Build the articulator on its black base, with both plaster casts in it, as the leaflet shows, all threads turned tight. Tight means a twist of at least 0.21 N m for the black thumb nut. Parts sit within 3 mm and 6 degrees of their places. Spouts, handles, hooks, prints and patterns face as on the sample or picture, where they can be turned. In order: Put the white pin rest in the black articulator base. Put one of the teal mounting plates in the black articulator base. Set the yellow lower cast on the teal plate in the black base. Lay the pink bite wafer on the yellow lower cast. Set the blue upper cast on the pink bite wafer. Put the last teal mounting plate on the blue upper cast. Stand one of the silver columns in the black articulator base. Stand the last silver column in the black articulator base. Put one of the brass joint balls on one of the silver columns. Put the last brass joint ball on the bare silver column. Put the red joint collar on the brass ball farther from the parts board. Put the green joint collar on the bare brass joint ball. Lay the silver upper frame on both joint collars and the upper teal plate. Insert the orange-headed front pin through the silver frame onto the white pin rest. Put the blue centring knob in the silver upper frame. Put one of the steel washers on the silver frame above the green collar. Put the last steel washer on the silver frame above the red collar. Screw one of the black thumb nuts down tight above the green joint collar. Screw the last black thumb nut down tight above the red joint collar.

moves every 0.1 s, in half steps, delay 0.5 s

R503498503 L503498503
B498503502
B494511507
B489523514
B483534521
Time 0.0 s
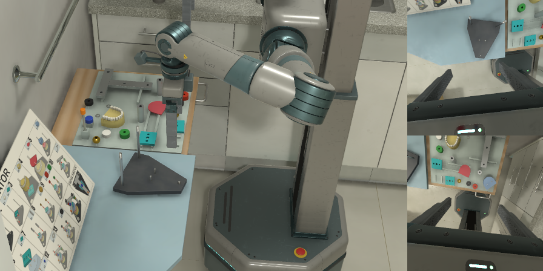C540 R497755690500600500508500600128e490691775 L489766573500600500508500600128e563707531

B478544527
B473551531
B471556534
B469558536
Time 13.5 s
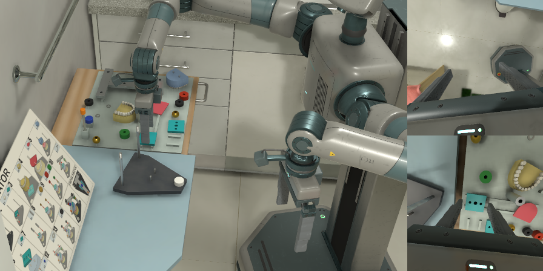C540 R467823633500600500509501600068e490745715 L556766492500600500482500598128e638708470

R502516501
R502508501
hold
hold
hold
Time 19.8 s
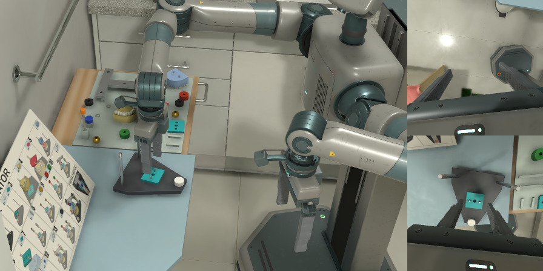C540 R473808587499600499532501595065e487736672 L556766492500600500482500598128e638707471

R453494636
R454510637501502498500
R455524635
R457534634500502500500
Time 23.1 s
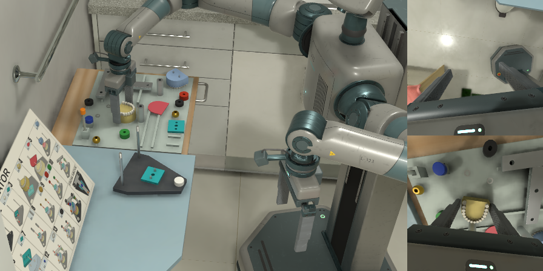C540 R445828664500600500536500593080e496750731 L556766492500600500482500598128e638708470

hold
hold
hold
hold
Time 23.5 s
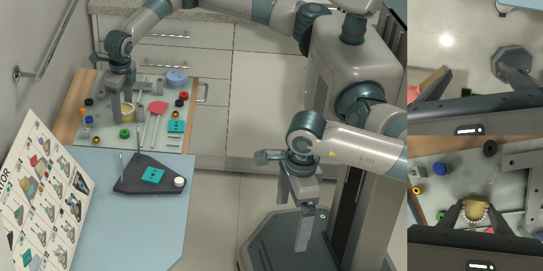C540 R445828664500600500536500593068e496751732 L555766492500600500482500598128e638708470

hold
R502478501
R502454501
R501416498e501456498
R506390492e499442492
R513378469e496438480
R523380446e488438461
R529390422500498500500
R533400409
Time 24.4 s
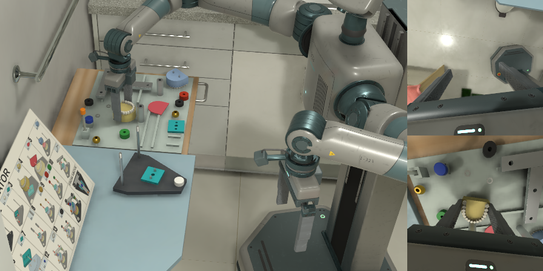C540 R445826664500600500536500593068e496749732 L555766492500600500482500598128e638708470

R536410399
R539416396
R540422392498498499500
R542430389
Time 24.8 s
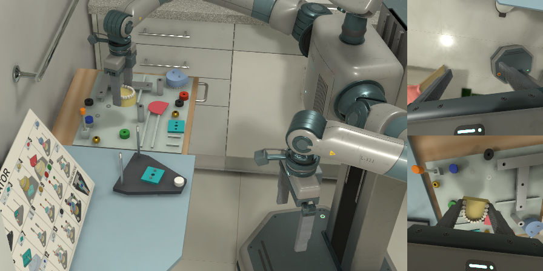C540 R447807660500600500536500593068e496739729 L556766492500600500482500598128e638708470

R542438383e487456402
R543448382500498500500
R544462377
R546480376
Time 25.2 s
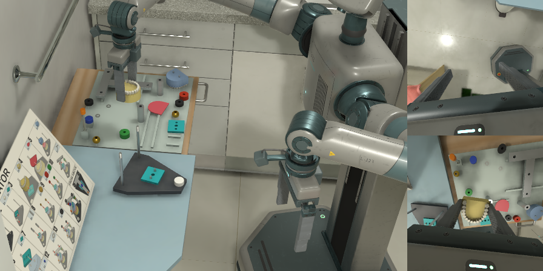C540 R452791643500600500536500593068e493730718 L555766492500600500482500598128e638708471

R546506376499498502500
R543530382
R540562395
R533586412497498500500
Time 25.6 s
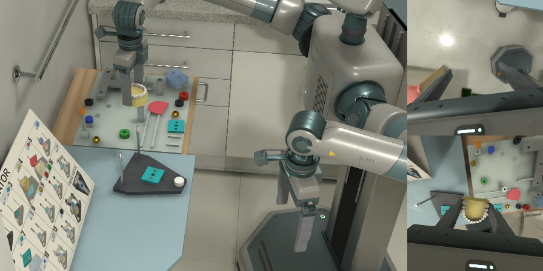C540 R459780624500600500535500594068e490723702 L555766492500600500482500598128e638708471

R526608436
R518618457e490562460
R512614476500498500500
R507600485
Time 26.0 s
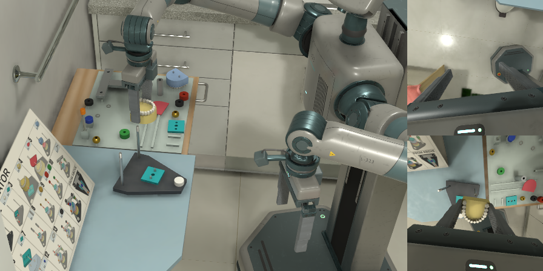C540 R467780602500600501534499594068e489721684 L556766492500600500482500598128e638707471

R505576494
R504552498
R503526503
hold
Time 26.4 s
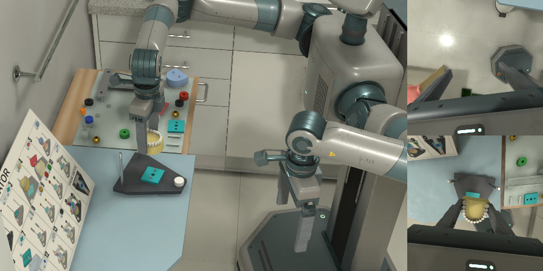C540 R471797589500600500533500594068e487730673 L555767492500600500482500598128e637707471

hold
hold
R502500501
R502504501
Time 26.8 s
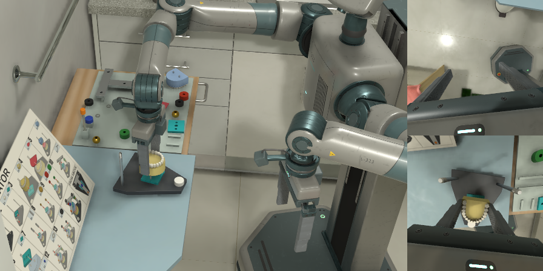C540 R472812587500600500532500595068e486738670 L556766492500600500482500598128e638707471

R502510501
R500516503
R500520503
R500520503
hold
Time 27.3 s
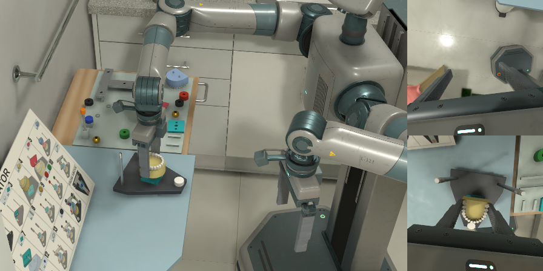C540 R472814587500600500532500595068e486739671 L556766492500600500482500598128e638707471

hold
hold
R503500503500500500510
hold
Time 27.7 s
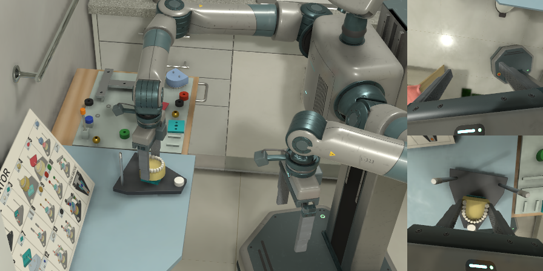C540 R472817587500600500532500595068e486741670 L556766492500600500482500598128e638707471

hold
hold
hold
hold
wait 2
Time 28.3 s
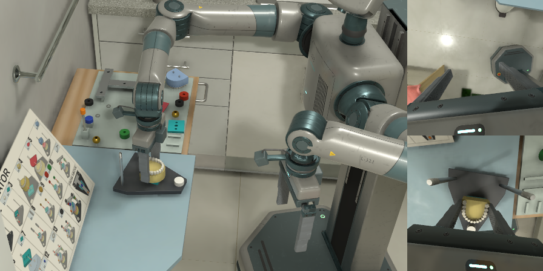C540 R472818587500600500532500595068e486742670 L556766492500600500482500598128e638707471

R502466501
R502436504
R504402511
R511394528
R519416561
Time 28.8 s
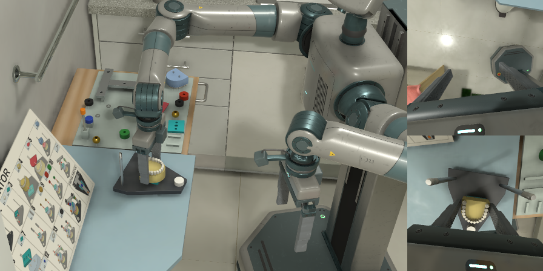C540 R472819587500600500532500595078e486742670 L556766492500600500482500598128e638707471

R529448596
R531482621500502500500
R530502631e506496626
R526516633e510506627
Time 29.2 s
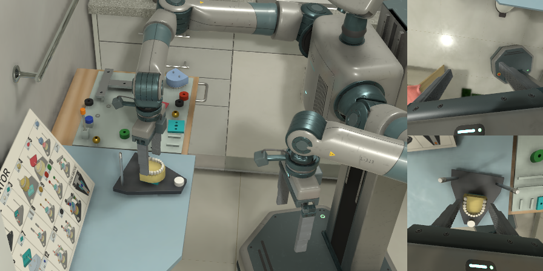C540 R472808587500600500532500595078e486738671 L556766492500600500482500598128e638707471

R520524633501502498500e516512626
R515528631e520522622
R509532631e527524623
R506534631501502498500e532526619
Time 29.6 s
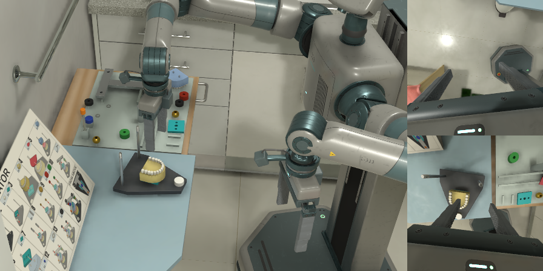C540 R476800603499600500533500595078e487731685 L556766492500600500482500598128e637707471

R503538632e538530616
R497540629e543530613
R494542627500502500500e548530607
R489544624e552532602
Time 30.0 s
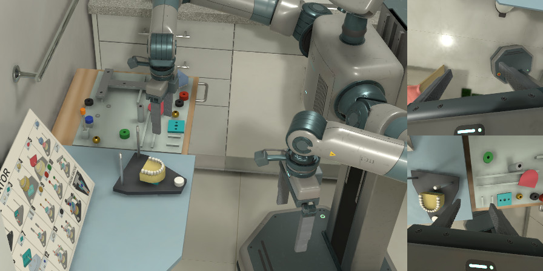C540 R479804625499600500534500594078e489732707 L556766492500600501482500598128e638708470

R487548620500502500500e554530596
R484548608501502498500e549532581
R484546589e539530559
R488540563e526526538
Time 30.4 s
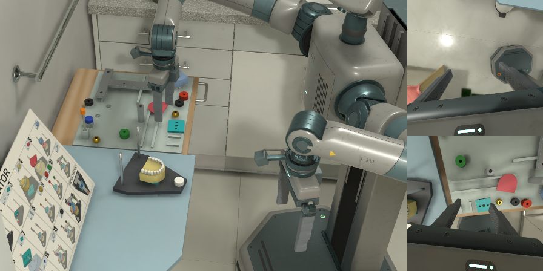C540 R479810647500600500534500594078e495737728 L556766492500600500482500598128e638708470

R490532539e514516520
R497518519
R499508507
hold
